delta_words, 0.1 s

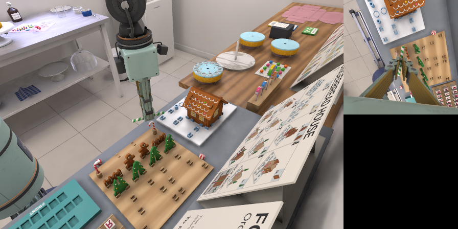R -106 455 512, 0 100 -1, 34 0 -94, 9. Base. Camera 1494, -4 67 74, 100 6 0

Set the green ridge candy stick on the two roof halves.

R right 48 up 17 away 25 cw 18 close 1 B500500500
